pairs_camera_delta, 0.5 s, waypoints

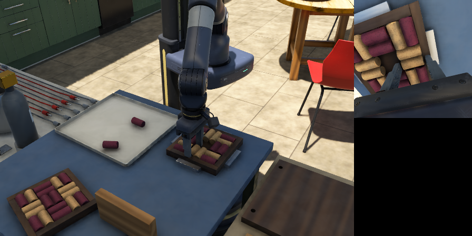R 51 89 1036, 4 83 56, -57 48 -67, 54. Base. Camera 692, -3 -83 -56

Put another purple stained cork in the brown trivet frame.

position x=-22 y=-26 z=-12 rotation rx=+0.3 ry=+5.2 rz=+3.5 grip=+4 | base forward=+0 left=+0 turn_left=+0.0
